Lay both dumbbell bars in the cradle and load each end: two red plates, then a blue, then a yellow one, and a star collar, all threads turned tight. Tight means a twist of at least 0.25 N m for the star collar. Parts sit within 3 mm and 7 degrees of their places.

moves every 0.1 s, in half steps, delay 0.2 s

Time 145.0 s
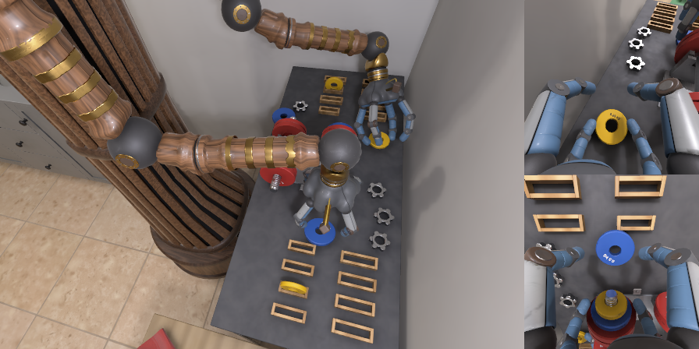C557 R525685338502600505451496587135t500423679i577500679m500578679r422500679e420613347 L579688400511567427437448442092t500552679i552500679m499441680r441499680e473604451

Lm493518495r518494495
Lm493519495r518493495
L498498501m492519495r519493495
Lm492519495r519492495
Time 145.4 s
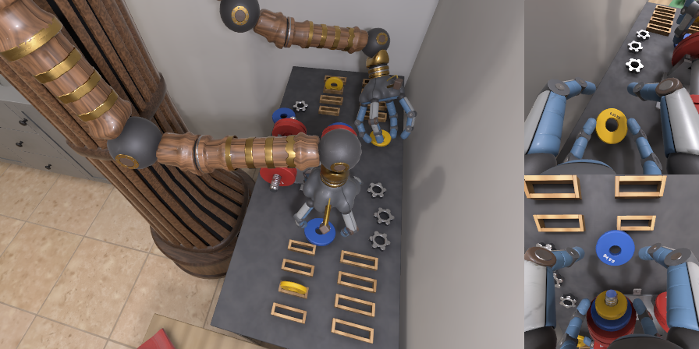C557 R525685338502600505451496587135t500423679i577500679m500578679r422500679e420613347 L579686400511567427437447443089t500552679i552500679m501443680r443501679e472605451

L498496501m491519495r520491495
L497488500m491520495
L497480500502502499500r520490495
L493470504502510490500m490521494r520489494
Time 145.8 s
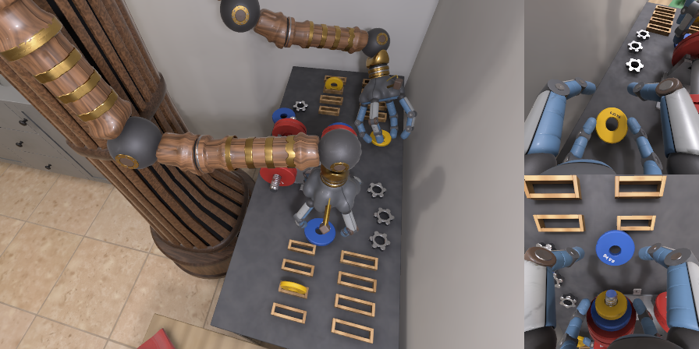C557 R525685338502600505451496587135t500423679i577500679m500578679r422500679e420613347 L579686400511567426437447443088t500552679i552500679m502445679r445502679e473605451

L488464511503522479500m489521494r521489494
L479468521507542462500m488521494r521488494
L473474529508560445500
L468480533508570437500m487522494r522487494
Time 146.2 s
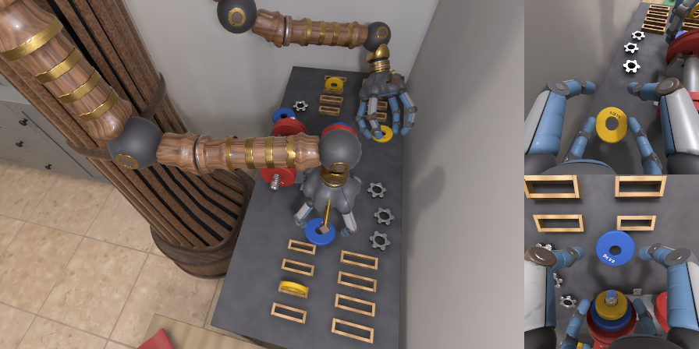C557 R525685338502600505451496587135t500423679i577500679m500578679r422500679e420613347 L578681401510567427429453447087t500552679i552500679m503445679r445502679e470606452

L468482536510572435500
L465484536509574434500m486522493r523486493
L465486536507574432500m486522493
L465490536504574435500m485522493
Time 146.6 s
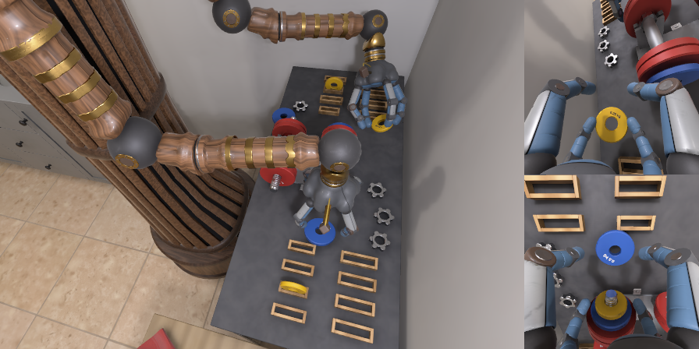C557 R525685338502600505451496587135t500423679i577500679m500578679r422500679e420613347 L572677408505569428401496489086t500552679i552500679m503446679r445502679e465608458

L465494536504574438500m485523493r525485492
L465496536503574439500
L465498536501574441500m484523492r526484492
L465498536500572439500
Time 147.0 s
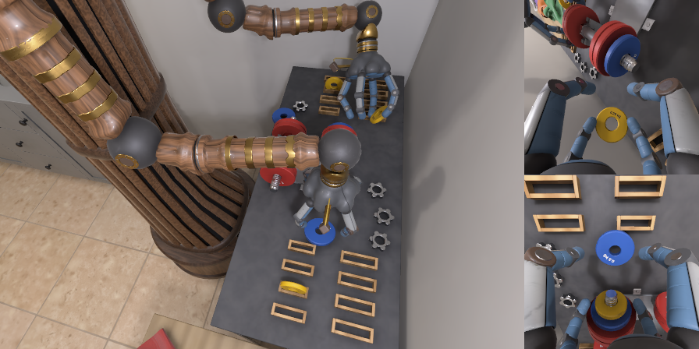C557 R525684338502600505451496587135t500423679i577500679m500578679r422500679e420613347 L564675416499570429420542543086t500552679i552500679m502446679r445502679e461610462

L464498534498572440500m483523492r527483491
L465500533497572442500m483524492
L471510528495570446500m482524492
L477518523495568446500m482524491r528482490
